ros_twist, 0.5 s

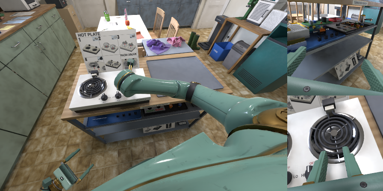R 516 -109 955, 69 -17 -71, -23 -97 0, 30. L 322 258 685, 49 -86 -13, -87 -47 -16, 110. Base. Head -24 53. Camera 146 -30 1334, 55 -24 -80, -40 -92 0

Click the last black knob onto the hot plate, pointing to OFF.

right_twist: {linear: {x: 0.033, y: -0.238, z: 0.027}, angular: {x: 0.01, y: 0.01, z: 0.01}}
right_gripper: {position: 0.030}
left_twist: {linear: {x: 0.000, y: 0.000, z: 0.000}, angular: {x: 0.00, y: 0.00, z: 0.00}}
left_gripper: {position: 0.110}
cmd_vel: {linear: {x: 0.000, y: 0.000}, angular: {z: 0.000}}
head: {pan: 0.00, tilt: 0.00}
